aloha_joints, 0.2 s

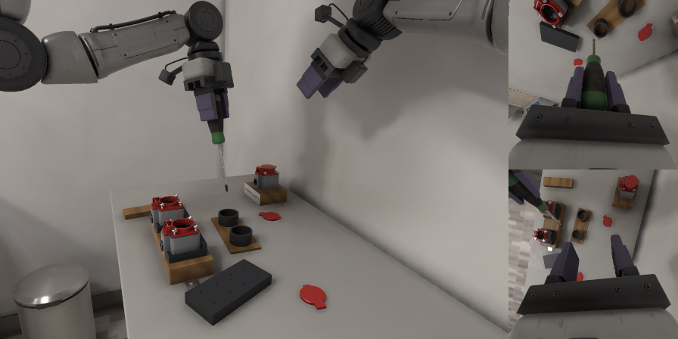R joints -19 37 -16 132 50 -62 -34, 293 -176 346, 29 60 -74, 91 -42 1, 50. L joints -10 4 -37 120 12 -105 118, 238 15 283, -10 -24 -97, 97 -22 -5, 29. Torso joints 691. Base. Camera -353 -271 372, 91 30 -30, 33 -94 4
[-0.177, 0.076, -0.639, 2.086, 0.218, -1.833, 2.056, 0.31, -0.336, 0.654, -0.275, 2.303, 0.869, -1.090, -0.593, 0.53, 0.691, 0.000, 0.000, 0.000]

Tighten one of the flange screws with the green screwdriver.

[-0.306, 0.036, -0.582, 2.141, 0.000, -1.837, 2.309, 0.00, -0.337, 0.654, -0.275, 2.304, 0.868, -1.089, -0.593, 0.53, 0.691, 0.000, 0.000, 0.000]
